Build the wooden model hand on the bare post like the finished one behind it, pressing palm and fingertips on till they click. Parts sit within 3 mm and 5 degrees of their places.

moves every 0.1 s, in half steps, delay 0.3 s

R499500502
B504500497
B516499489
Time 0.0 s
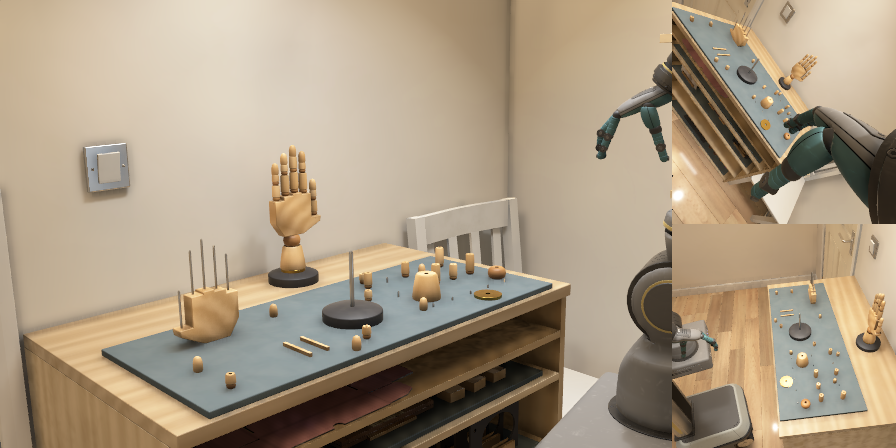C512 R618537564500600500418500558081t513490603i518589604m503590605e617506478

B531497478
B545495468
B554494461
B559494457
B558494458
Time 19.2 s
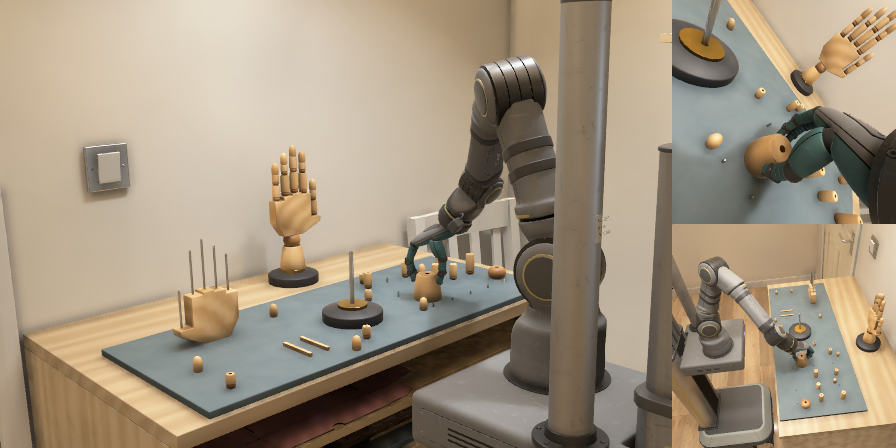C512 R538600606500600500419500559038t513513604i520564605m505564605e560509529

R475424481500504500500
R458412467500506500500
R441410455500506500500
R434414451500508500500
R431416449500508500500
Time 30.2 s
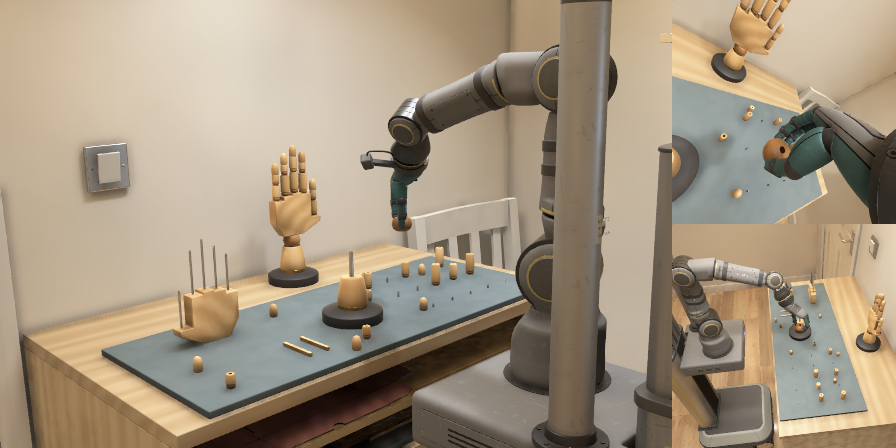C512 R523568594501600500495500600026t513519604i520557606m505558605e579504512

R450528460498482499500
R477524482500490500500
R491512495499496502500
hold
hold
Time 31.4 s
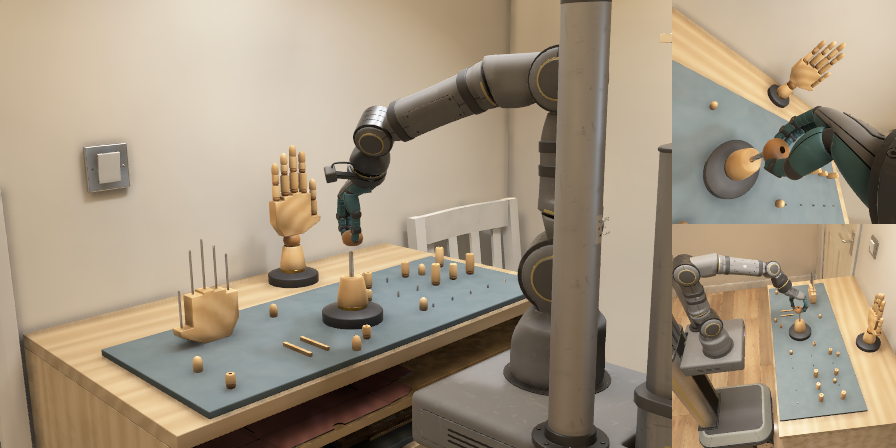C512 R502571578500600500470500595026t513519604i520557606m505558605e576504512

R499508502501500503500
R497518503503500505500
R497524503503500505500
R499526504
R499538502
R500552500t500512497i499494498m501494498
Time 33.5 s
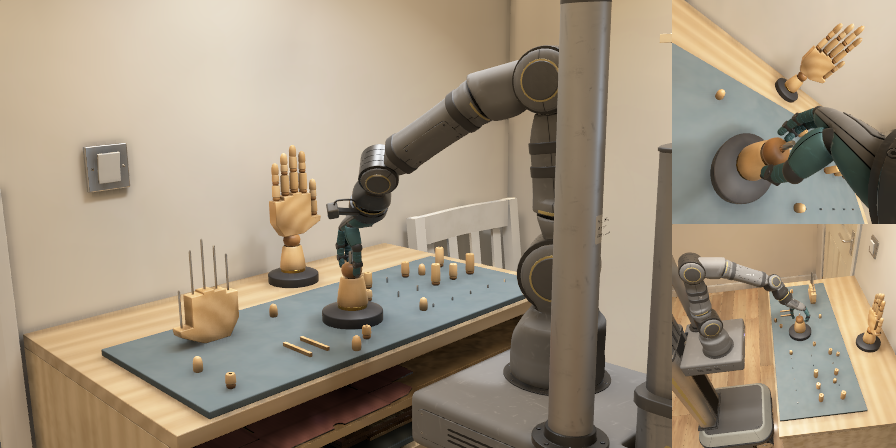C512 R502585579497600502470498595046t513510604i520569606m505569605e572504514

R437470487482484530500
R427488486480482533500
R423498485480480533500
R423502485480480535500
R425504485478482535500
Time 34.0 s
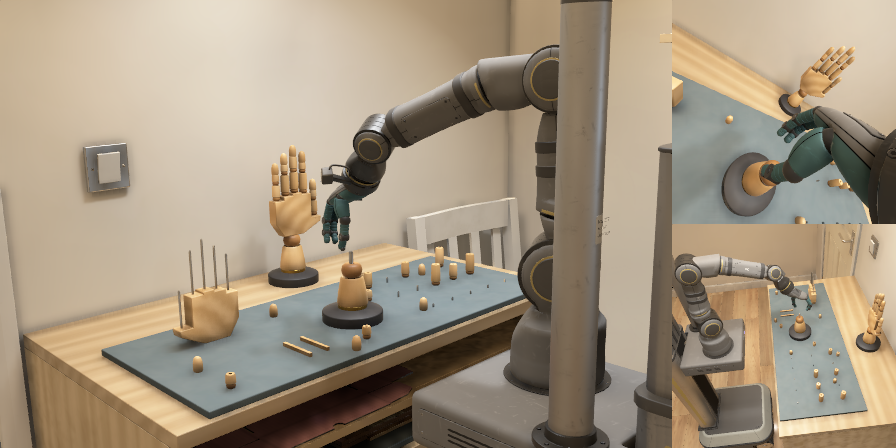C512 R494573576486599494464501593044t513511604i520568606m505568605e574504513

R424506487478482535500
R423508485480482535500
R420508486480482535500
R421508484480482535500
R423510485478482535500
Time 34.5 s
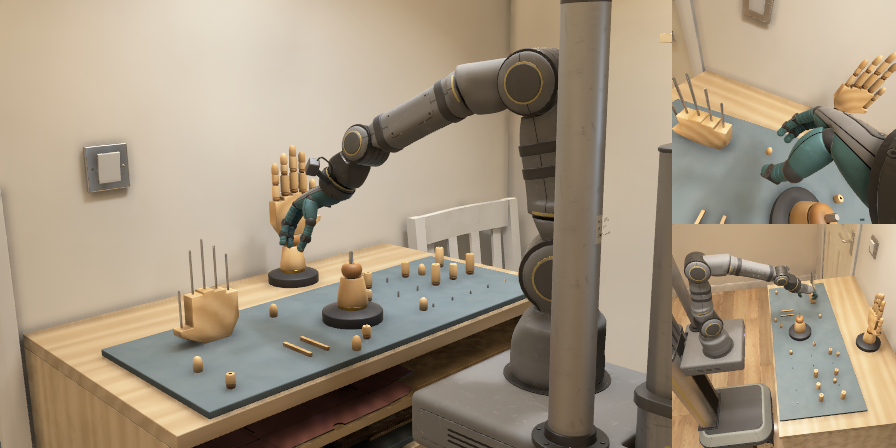C512 R476573572464589474449505586044t513511604i520568606m505568605e566505517

R427514484477482537500
R439522486481484532500
R454532487487488525500
R474530489493494515500
R489518496496498507500
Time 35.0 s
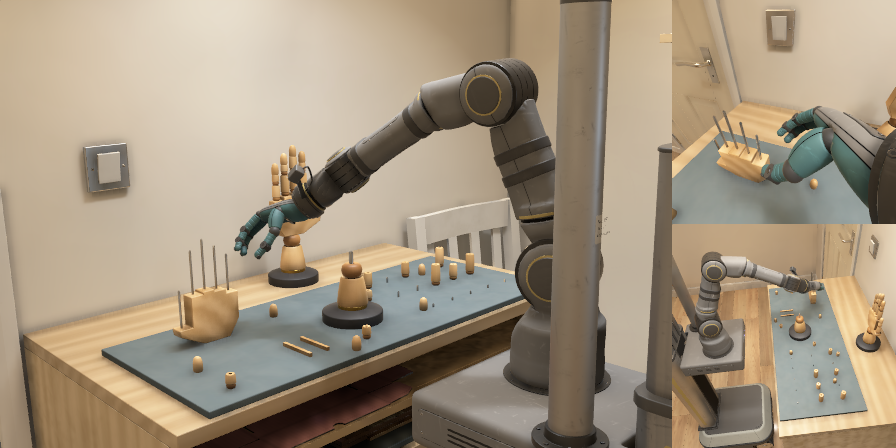C512 R457575568447571454437503577044t513511604i520568606m505568605e554509524

hold
hold
hold
hold
R500500500
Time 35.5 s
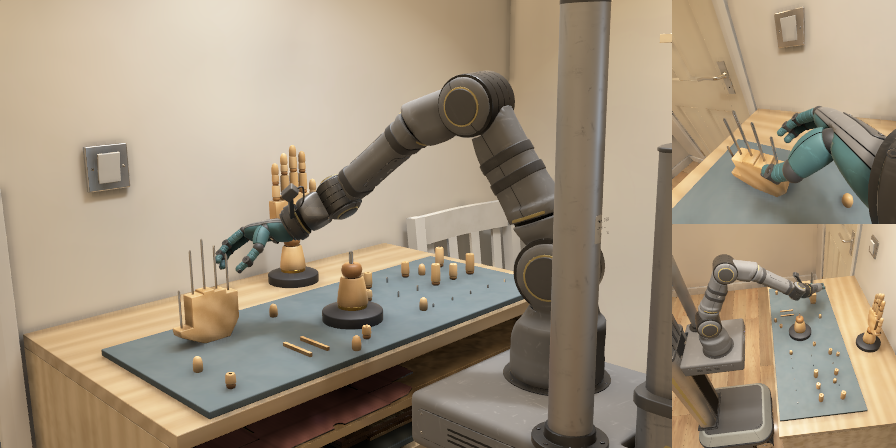C512 R451580565442562447432500574044t513511604i520568606m505568605e549513529

R501500498
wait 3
R493516496
R483536488
R475550479500498500500
R472552476t500503500i500497500m501497500
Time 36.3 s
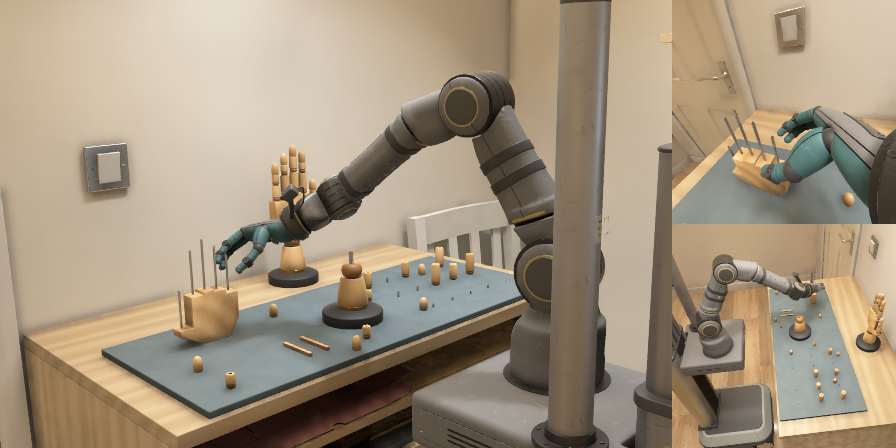C512 R451580565442562447432500574044t513511604i520568606m505568605e549513529

R474548477t500505500i500495500m501495500
R479542480i500495500m500495500
R487526487t500504500i500494500m500495500
Rt500504500i500494500m500495500
Rt500504500i500494500m500495500
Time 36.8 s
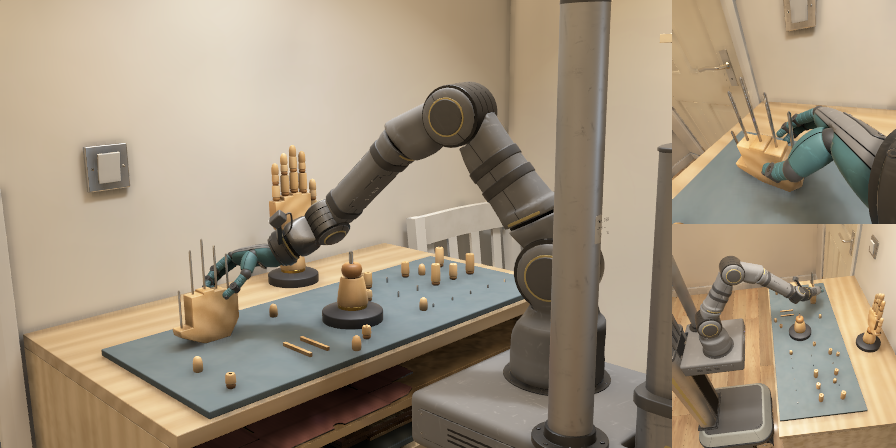C512 R445591560443562446432500573038t513514604i520564606m506565605e543517531

Rt500504500i500494500m500495500
Rt500504500i500493500m500495500
Rt500504500i499499500m500497500
Rt500504500i499500499m500500499
Rt500505499i499493498m500496498
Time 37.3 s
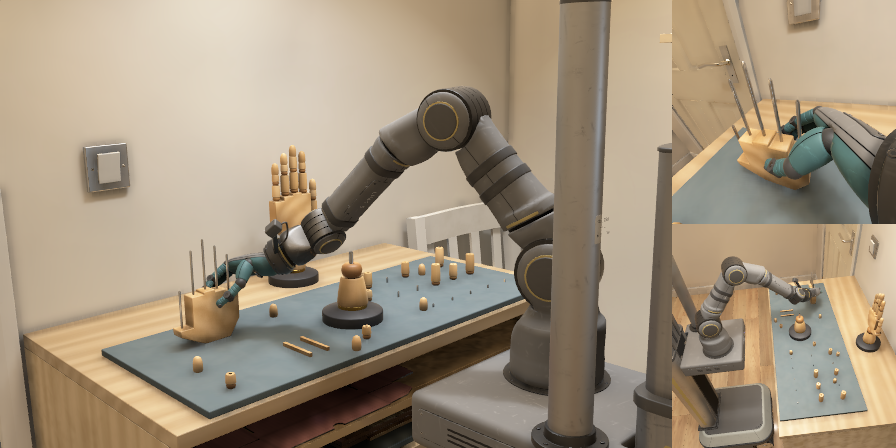C512 R444593559442562446432500573026t513519604i521557606m505558606e541518532

Rt501514496i499487497m499491497
Rt502523492i498483495m499486495
Rt502526490i497484495m499487495
R502496501t503526490i497483494m500487494
R504474501
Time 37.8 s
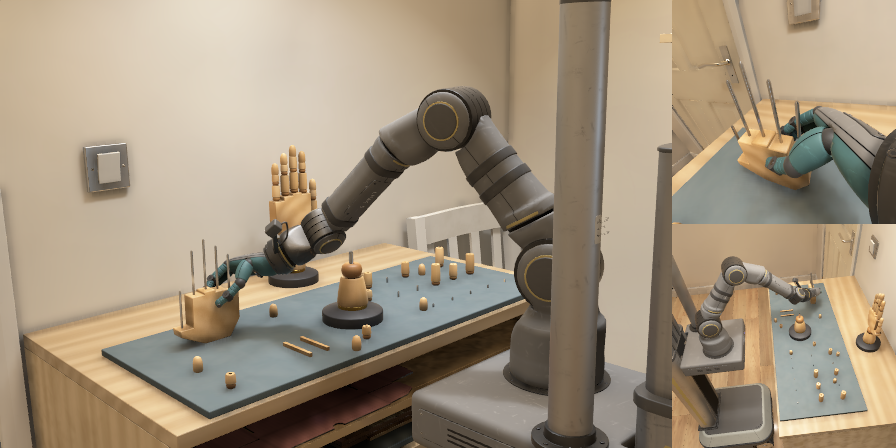C512 R444593559442562446432500573021t513522604i521555606m505556605e541518532

R511446504
R532418511m499487495
R556406521
R581412529
R596422534
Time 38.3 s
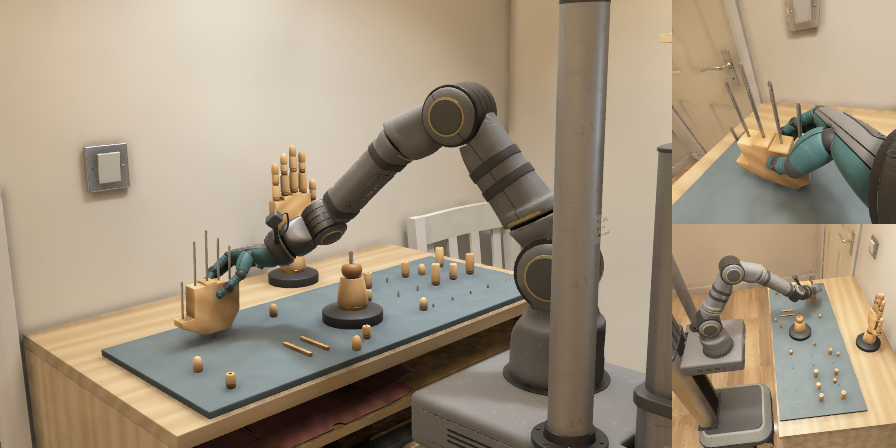C512 R445587559443562446432500573020t512522604i520554606m506555605e543516531

R602430536
R604432537
R604434537
R606434538
R607438538
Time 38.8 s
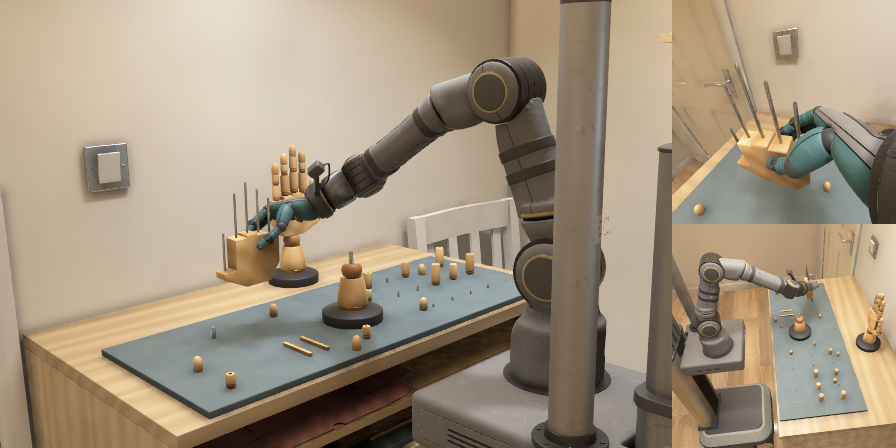C512 R464569566442562447432500573020t512522604i520554606m506555605e558508524

R609446539
R613466540
R611488539
R588512532497500501500
R556526521
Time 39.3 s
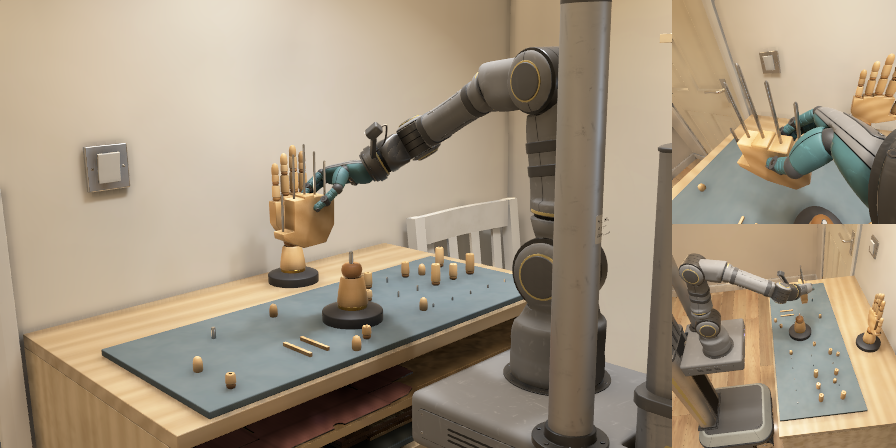C512 R488555574442562447432499573020t512521604i520554606m506555605e571505517

R526524511
Rt505527490i498485495
R503502503
hold
hold
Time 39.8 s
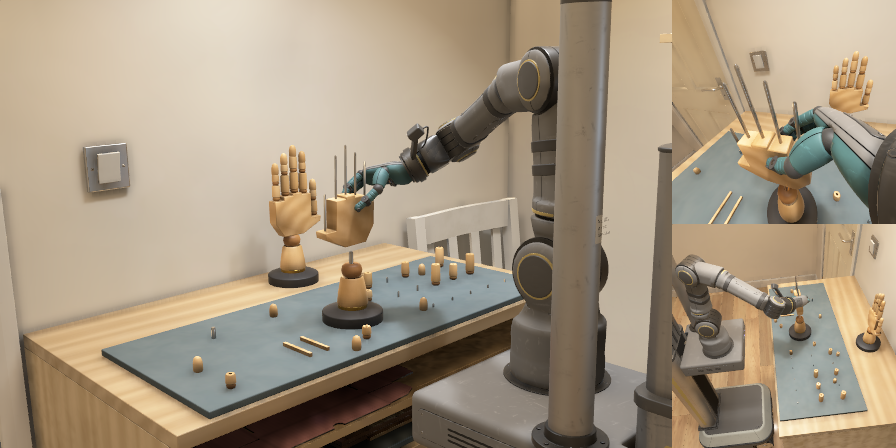C512 R503558579442561446432500573020t512522604i520554606m506555605e574505517

hold
hold
R499500502
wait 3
R499506504498502499500
R498512506494502498500
R498516506492502497500
R498516506494502498500
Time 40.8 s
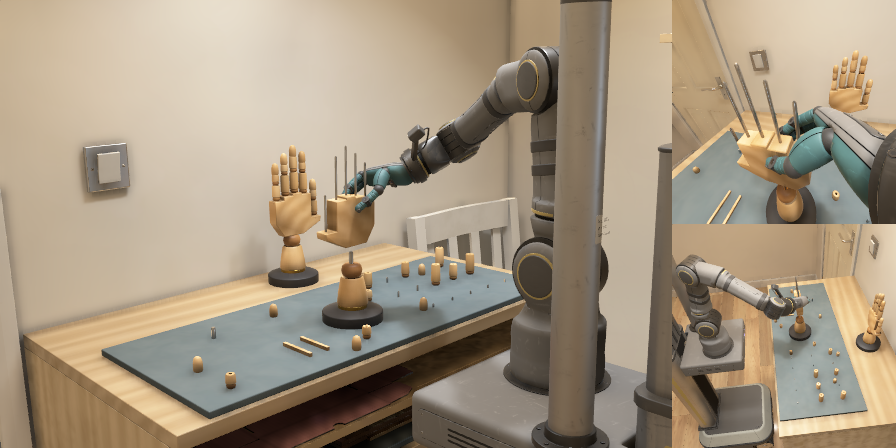C512 R503559579442561446432500573020t513521604i521554606m506555605e573505517

R501514504
R501514503
hold
hold
hold
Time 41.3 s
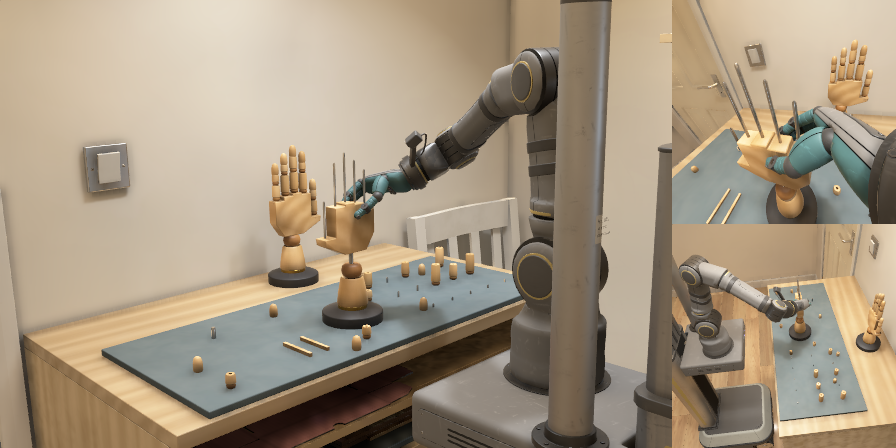C512 R503562580442560445433503574020t513521604i521554606m506555605e572505519

R500510500
R500520500
R499526502
R499520502
hold
R500504500
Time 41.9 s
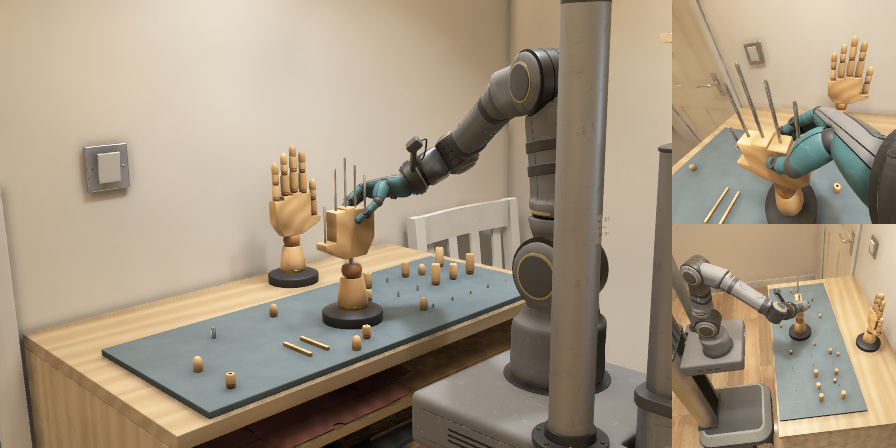C512 R503565580442560445433503574020t513521604i521554606m506555605e571505520

hold
hold
R500508500
R500514500
R500518500
R500522500501500498500
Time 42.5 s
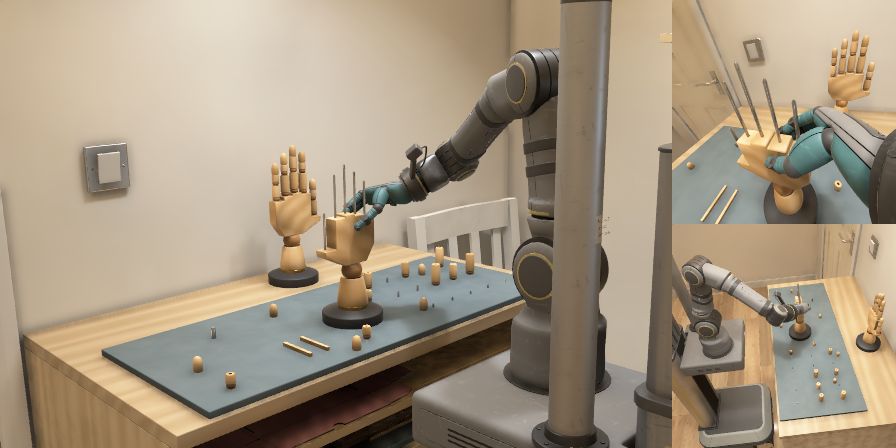C512 R503567580442560445433503574020t514521604i521554606m506555605e570505521

hold
Rt499526490i496484494
R498516499
hold
hold
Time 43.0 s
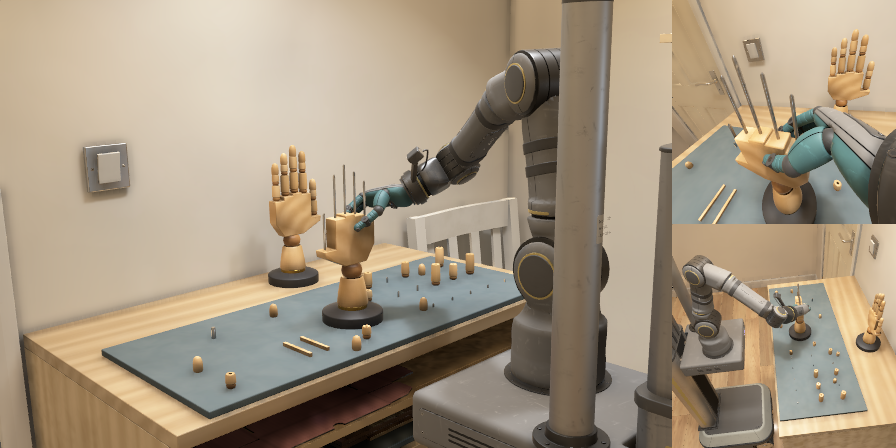C512 R503568580441560445433502574020t518522604i522554606m506555605e570505522

R498506499t497522493i496486496m498489496
R498496499t497519494i497488496m498491496
R498492499t497517495i497489496m499492497
R500490500t498515496i498489497
Rt500514496i498490497m500493497
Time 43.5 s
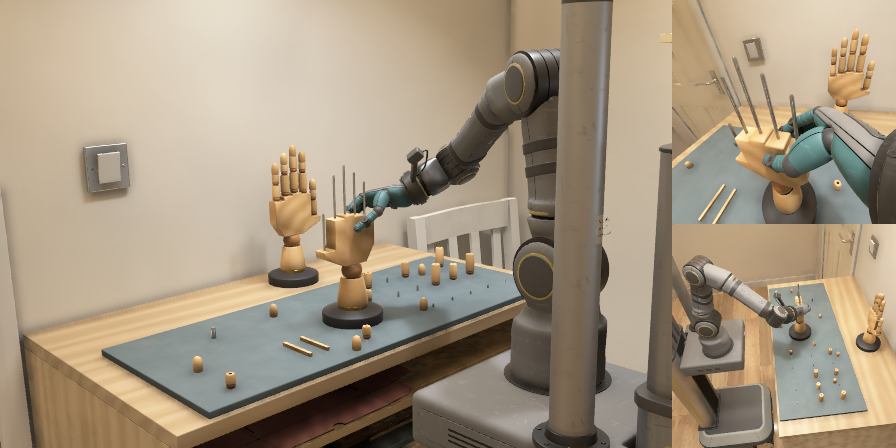C512 R503568580442560445433503574020t517522604i521555606m506555605e570506522

Rt501513496i499491497
Rt501513497m500494498
hold
Rt502512497i499492498
Rt502509498i499494499m500496499
R502498501t501503499i500498499m500498499
R502500501t500499500i500500499m500501500
Rt500499500i500501500
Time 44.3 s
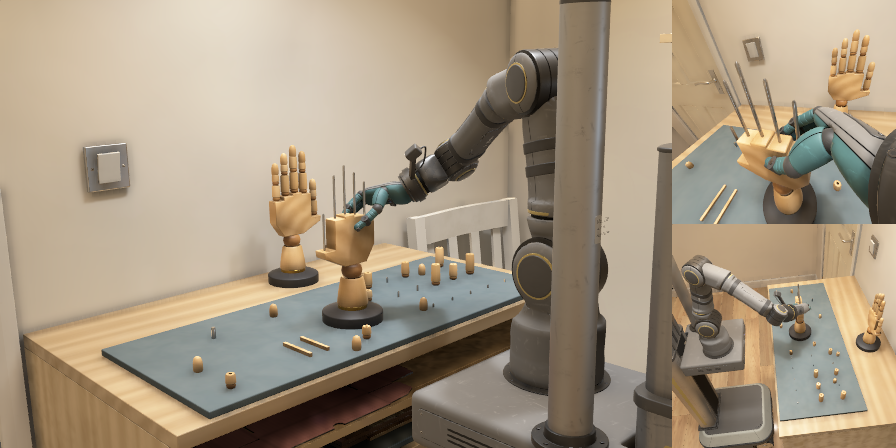C512 R503567580442560445433503574022t514521605i520555606m506555606e571505521

R503496503
R516484516t500499500m500501500
R530468531t500497500i500503500m500503500
R545456553503498499500t500496500
R552452570506496494500t500497500
R549462582516492489500t500499500i500503500
R540480589525488483500t500502500
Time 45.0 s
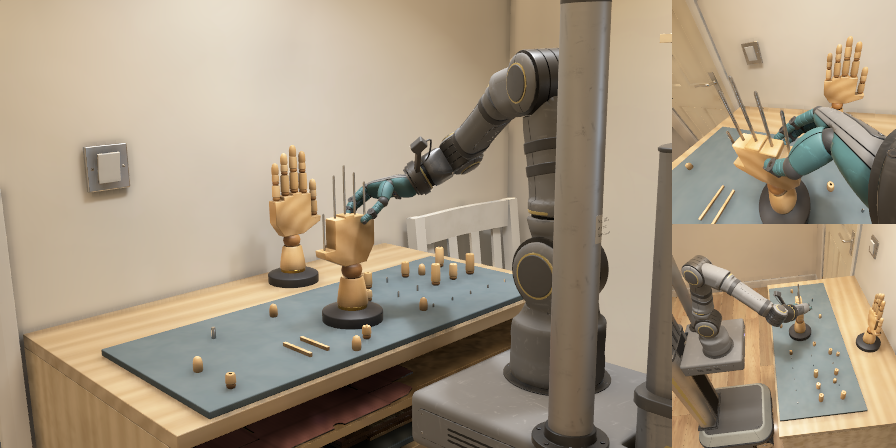C512 R506564583442560445433503574028t514518605i520558606m506558606e571505521

R531504589530484480500t499502500i500501500
R528524587530484479500t499502500i500500499e464528564
R525542582532484479500i500499499
R523554577532484479500
R523560575532484479500
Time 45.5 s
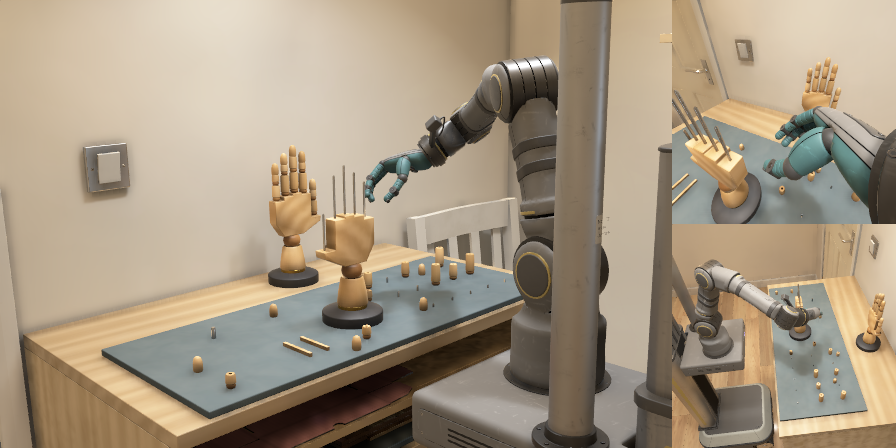C512 R516559602454574451427500568030t513517605i520561606m506560606e566508531

R523562575533486477500
R523562575533486477500
R524562573533484477500
R524562573532484479500
R524564573532484479500
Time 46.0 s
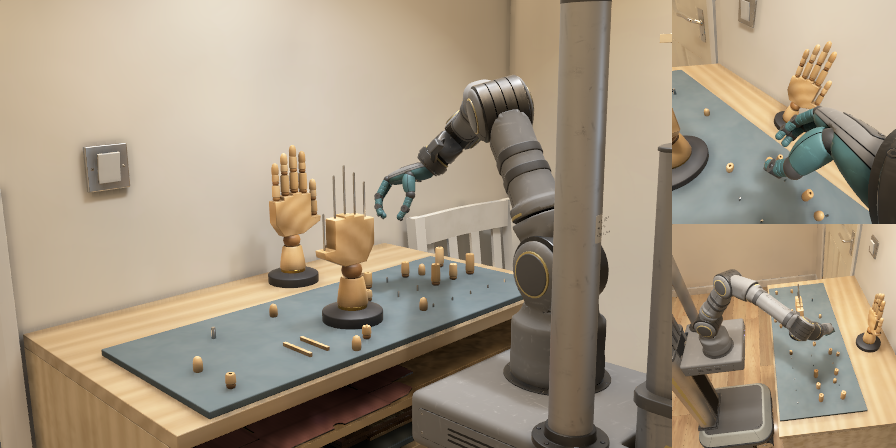C512 R523572621474591468419497558029t513518605i520560605m506560606e560516545

R523564571532484479500
R520562566530486479500
R514558547525488483500
R509550528519492487500
R504532512
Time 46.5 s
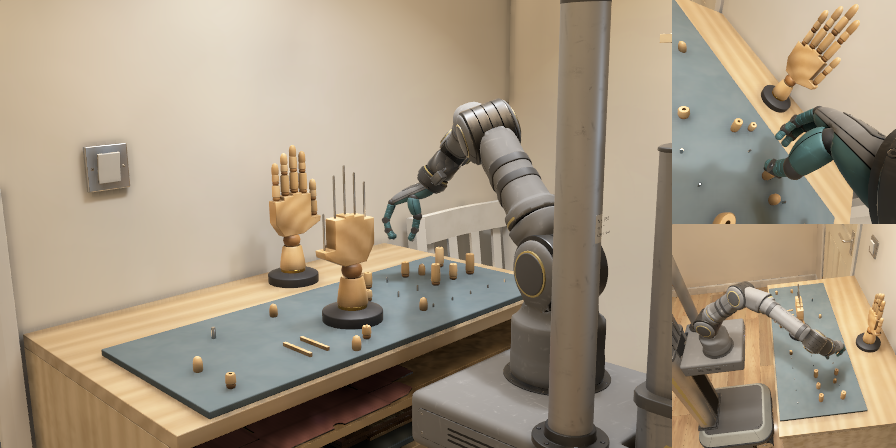C512 R529587638493599490411498546029t513518605i520560605m506560606e558526556

hold
hold
hold
hold
hold
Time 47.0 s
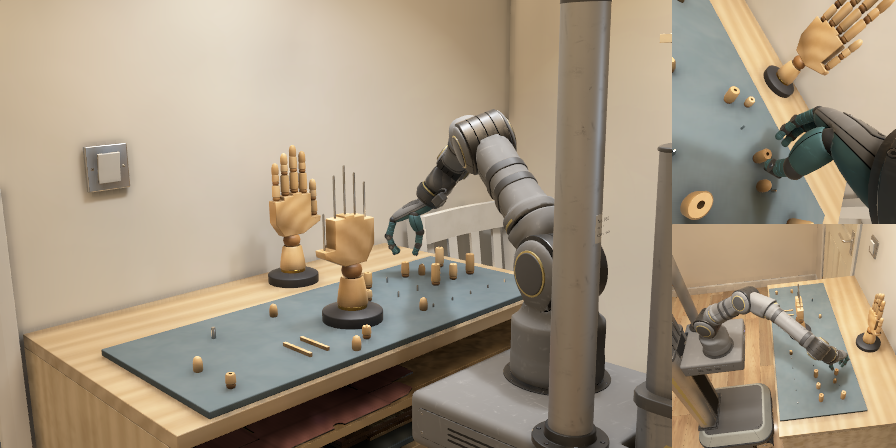C512 R530595644500600500409500542029t513518605i520560605m506560606e557530559

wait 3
R501516498
R503530499t500503500i500498500m500496500
R502540501t500505500i500496500m500494500
R502536501t500505500i500496500m500494500e492512506
R500524500t500505500i500496500m500494499
Rt500504500i500496500m500494499
Rt500504500i500496500m500494500
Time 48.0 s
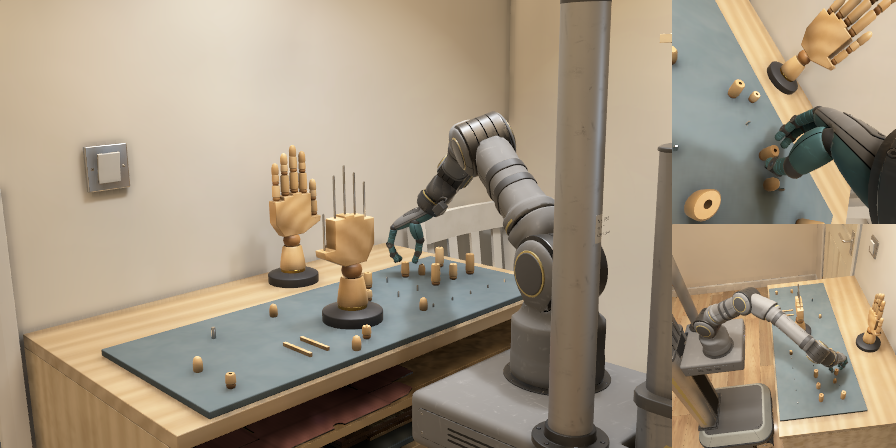C512 R531601644500600500409500542023t513521605i520558605m506556606e557531560

Rt500505500i500495500m499500500
Rt500505500i500495500
Rt499500500i500495500m500501499
Rt500502499i499499500m500497499
R500500500t500506498i499498499m500495499
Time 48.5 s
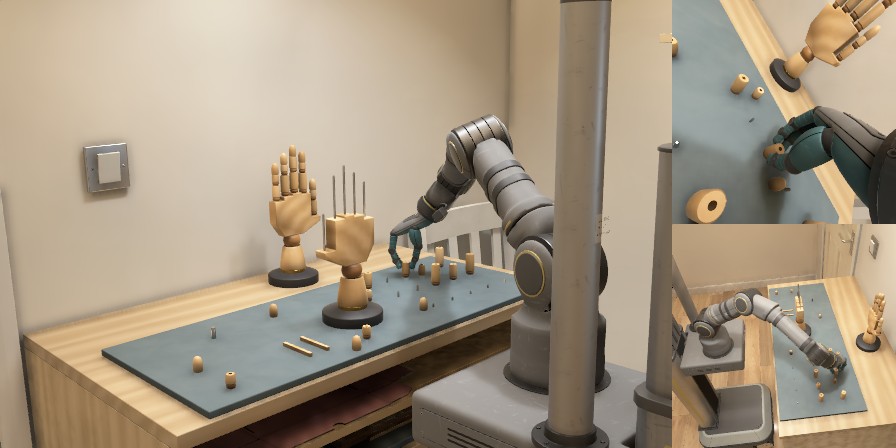C512 R531603643500600500409500542012t513527605i520552605m505551606e556532561

Rt501509497
R500496500t501509498i499497499m500495499
R499474497
R497446495m500495498
R491414484500502500500
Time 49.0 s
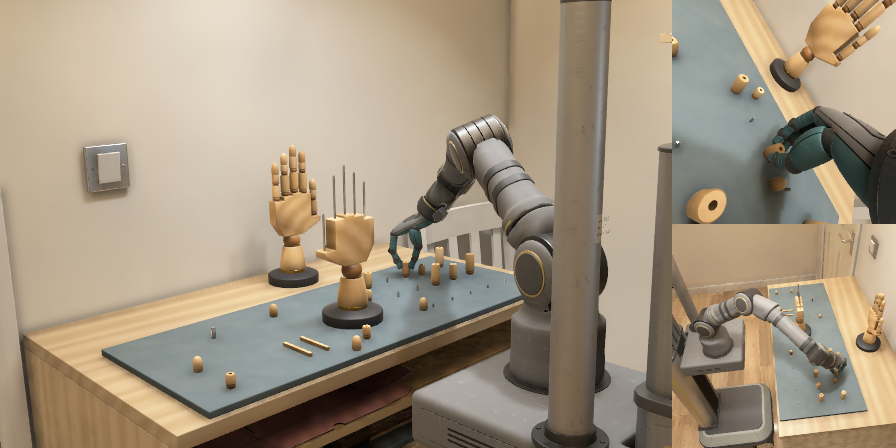C512 R531603643500600500409500542010t513528604i520551605m505550606e556532561

R484396472
R477390454500502500500
R472394444500502500500
R467398436
R465400434500504500500t500509497i499495498
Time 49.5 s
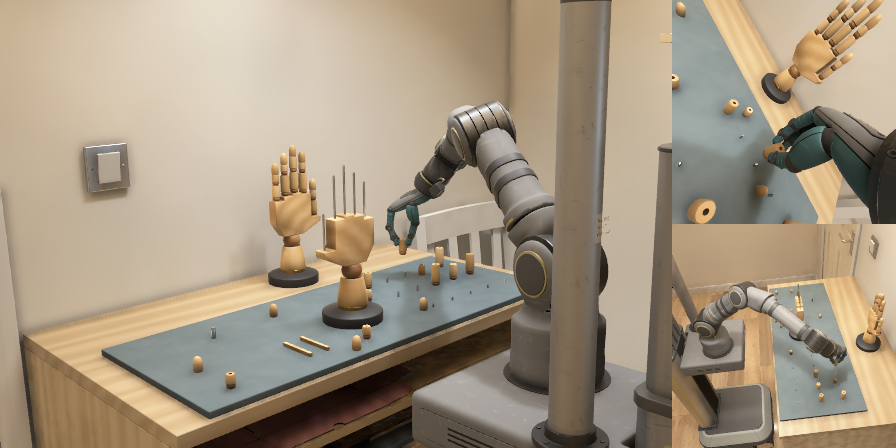C512 R529587640500600500410500543010t513528605i520551606m505550606e556527556

R464400431t500510497m500494498
R464402431m500494497
R463402433497502501500
R463402433497502501500
R463402433
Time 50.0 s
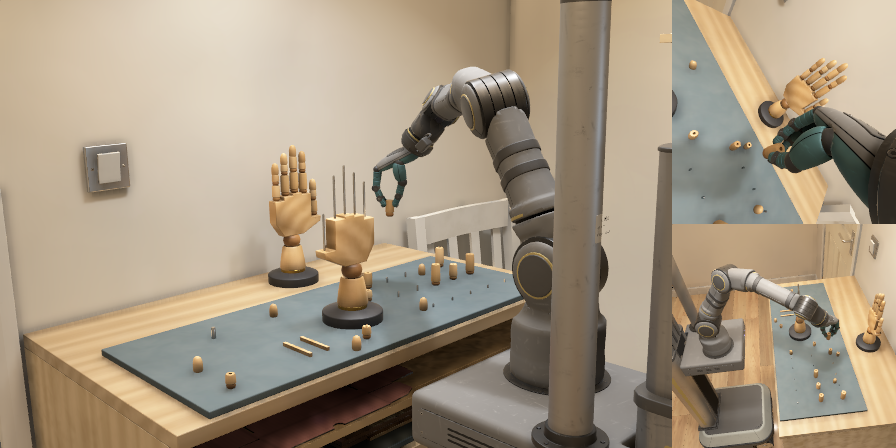C512 R521564625500600501411499545009t513528605i520550605m505550606e557514540

R464402431500502500500
R463406428500504500500
R460412423
R454424417
R451440408498502499500
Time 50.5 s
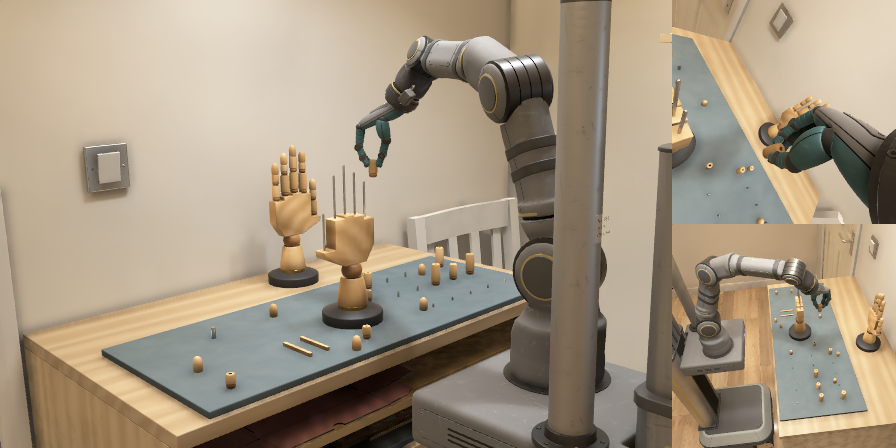C512 R513541609500600501411499546009t513528605i520550605m506550605e562508528

R447460400499504502500
R445478395
R443492392
R445506395498502499500
R455532415498502499500
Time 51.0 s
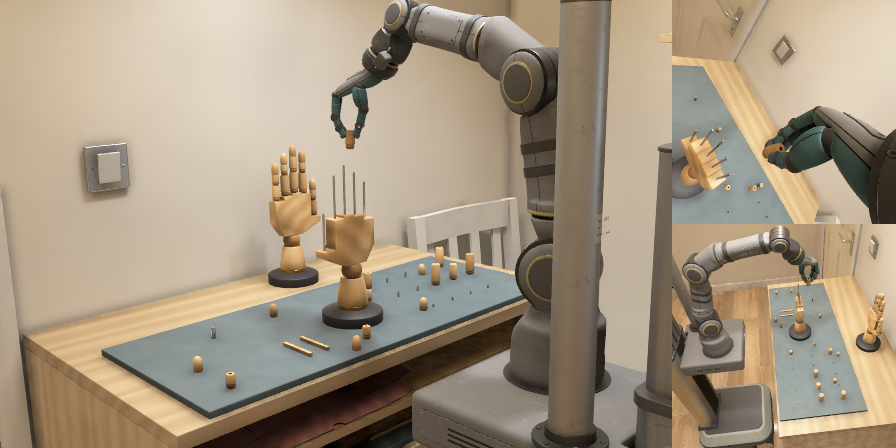C512 R502527589499600501413499549009t513528605i520550605m506550605e569505519

R469560443
R484582472500502500500
R493592489
R500584500500502500500
R501568503
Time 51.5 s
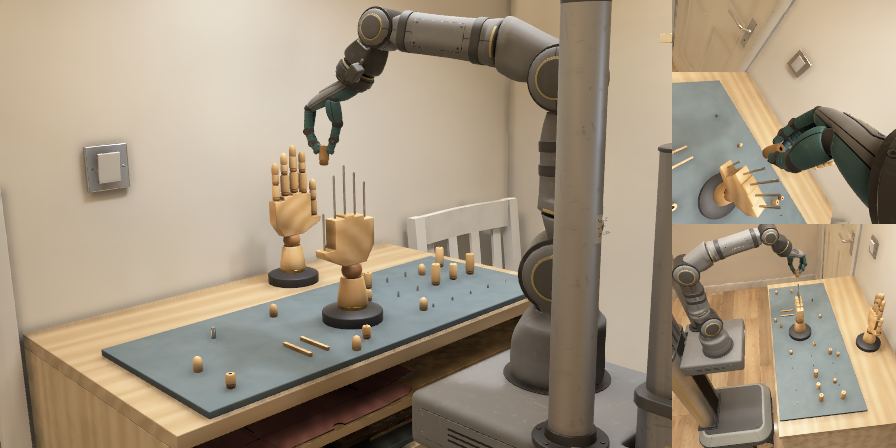C512 R492533569499600500413499550009t513528605i520550605m506550605e576504513

R501540503
hold
hold
hold
hold
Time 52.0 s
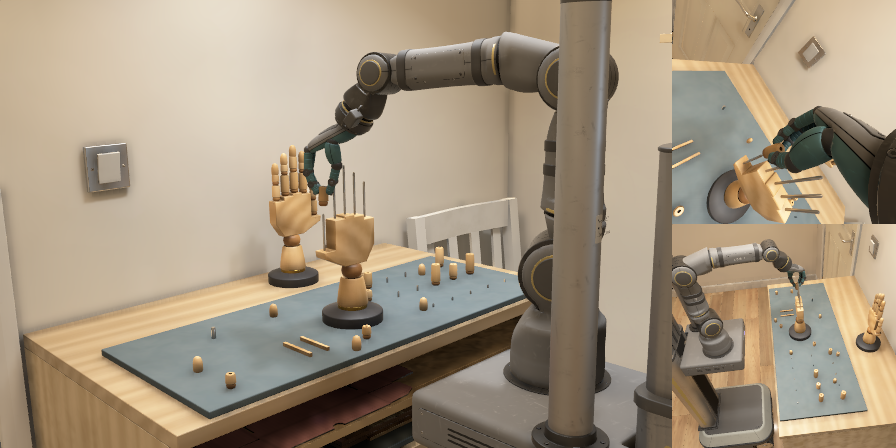C512 R491549568499600501414499551009t513528605i520550605m506550605e579504511

hold
R499500502
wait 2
R499508504503500497500
R497516503507500492500
R495522503
R497522503504500493500
R499528502507500492500
R498538499510500489500
R496554499513500485500
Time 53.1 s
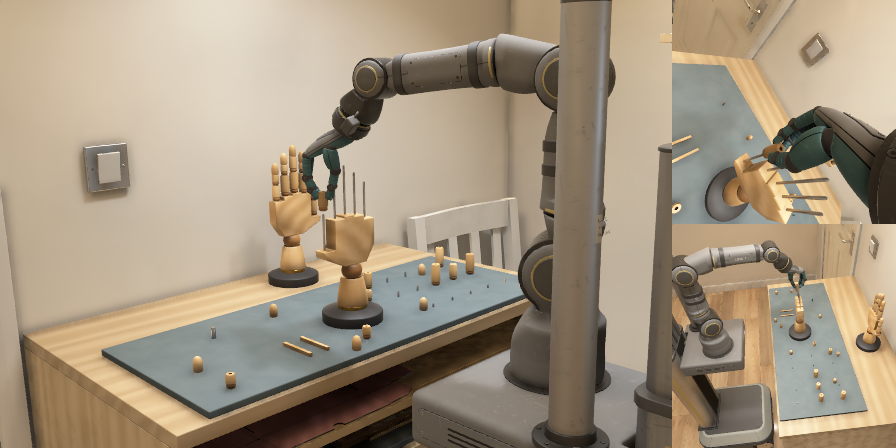C512 R491551568503600503414501551009t513528605i520550605m506550605e578504512

R498564499513500485500t499508497i500497499m499496498
R500564500510500489500t500503499i500499499m500499499
R500552500504500495500t500499500i500501500m500501500
R499532502i500501500m501501500
Rt500498500i500502500m500502500
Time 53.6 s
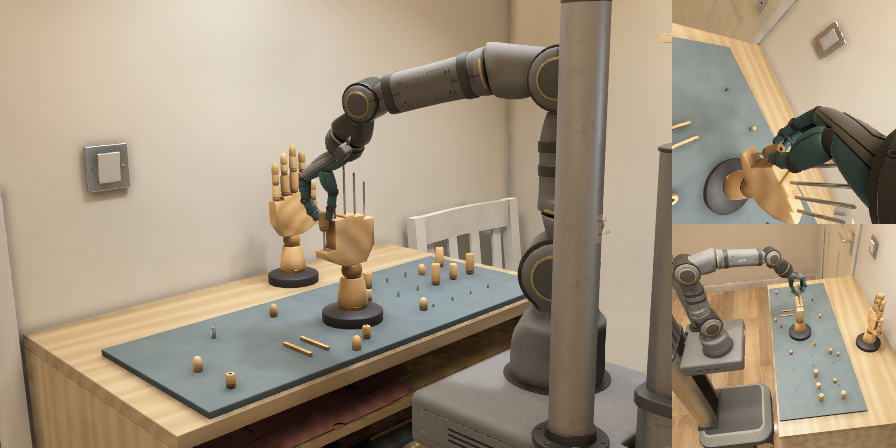C512 R491561569512599511414504551009t513528605i520550605m505550605e575504512

Rt500498500i500503500m500502500
Rt500494500i500506500m500506500
Rt500492500i500508500m500508500
Rt500494500i500506501
hold
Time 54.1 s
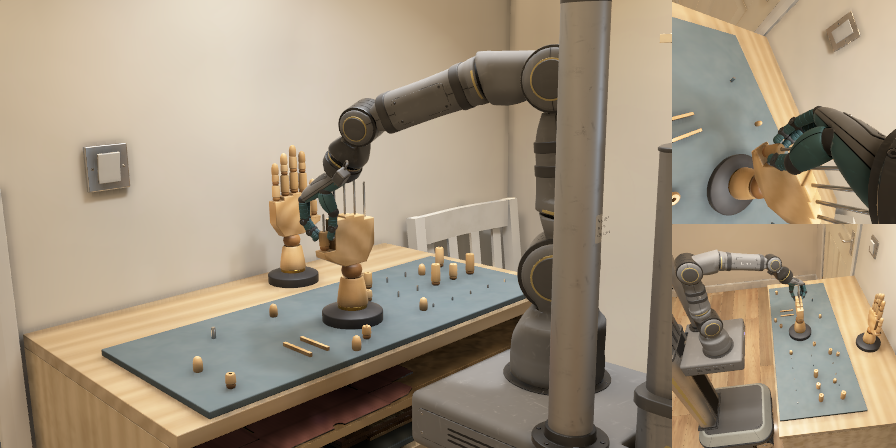C512 R490568568514598513414505551014t513526605i520553605m506553605e574504512

Ri500501500
R501484503i500499500m500499500
R501458503500496500500m500499500
R501424503497492501500
R501396503497490501500
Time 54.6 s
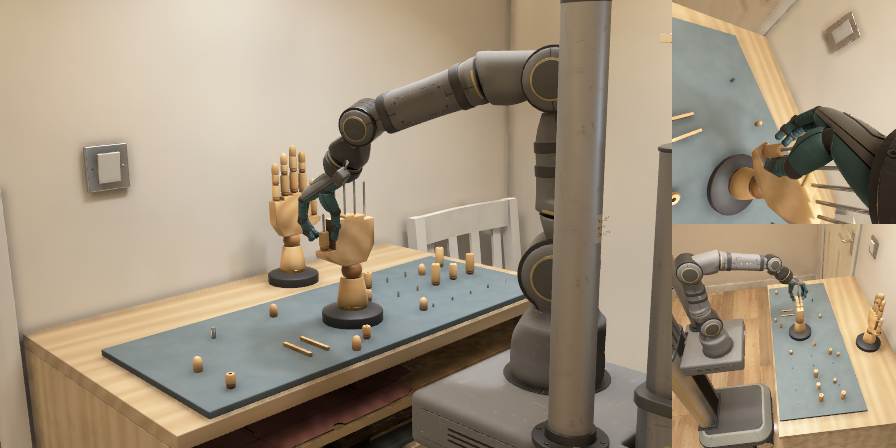C512 R490568568514598513414505551029t513519605i520560606m506560606e574504512

R500378500495488503500
R500370500497488503500
R508380515495486503500
R522402541496484501500
R539434572495480503500
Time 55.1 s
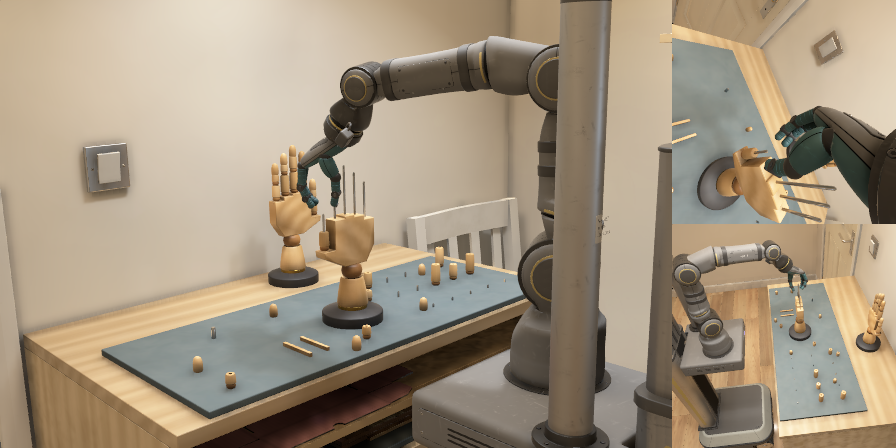C512 R491551569512598512412505546028t513519605i520559606m506559605e576504512

R550470595495480503500
R555510605494478504500
R551550599495478503500
R544582582495476503500
R534604562495478503500
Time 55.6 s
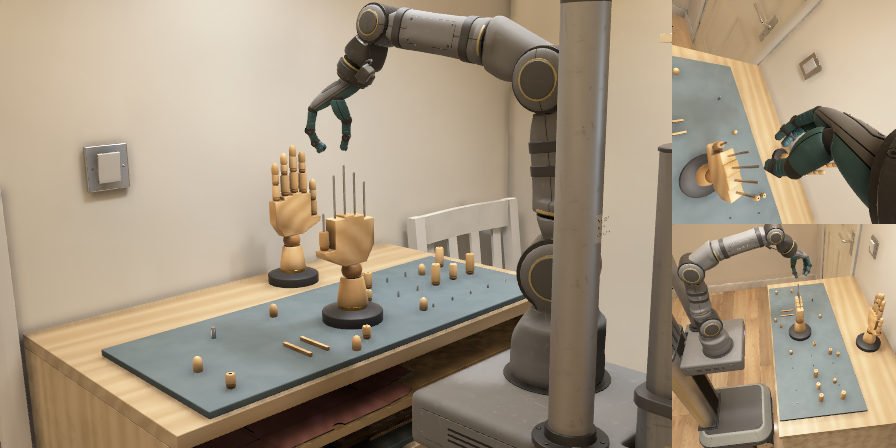C512 R496531579509599510406505534028t513519605i520559606m506559605e571504515

R526616549494480504500
R522622541494480504500e467512529
R520622536495480503500
R515622530495480503500
R513618525495480503500
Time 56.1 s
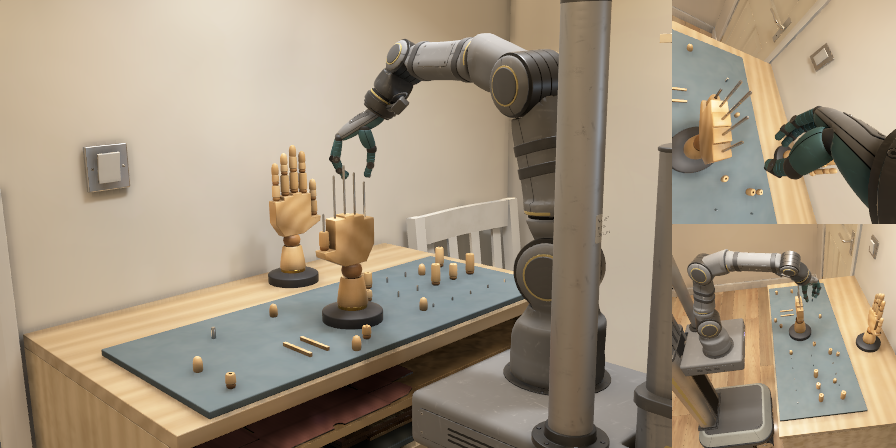C512 R505549596505600506401504516028t513519605i520559606m506559605e565506523

R512612521497482503500
R508608513497484501500
R506606508497484501500
R504596506496486501500
R503582503497488503500
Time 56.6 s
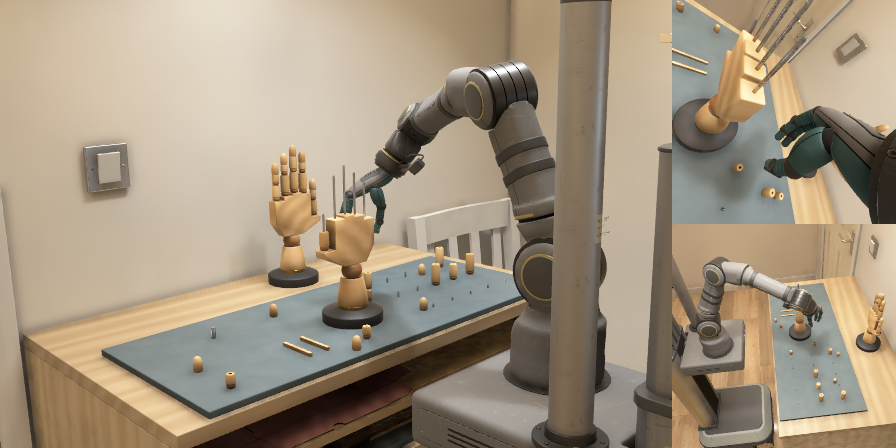C512 R509576603501600503400501501028t513519605i520559606m506559605e557511532

R501556503497492501500
R500530500
hold
hold
hold
